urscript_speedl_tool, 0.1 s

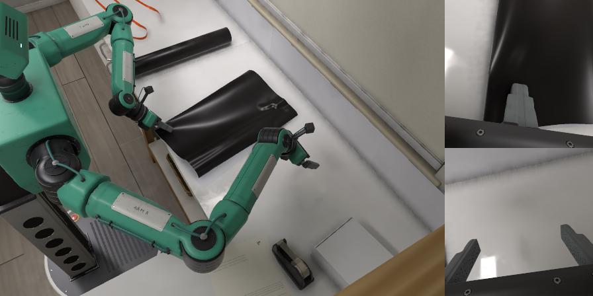R 259 1010 693, 59 75 31, 46 1 -89, 110. L -215 1116 877, 69 72 3, 50 -44 -75, 0. Camera 1134, -1 82 58, 100 1 0

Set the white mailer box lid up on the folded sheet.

speedl(in_tool([-0.009, 0.235, -0.013, -0.12, -0.01, 0.14]), a=5) # right
rq_move(0) # right
speedl(in_tool([0.032, 0.028, -0.041, 0.00, 0.00, 0.00]), a=5) # left
rq_move(254) # left
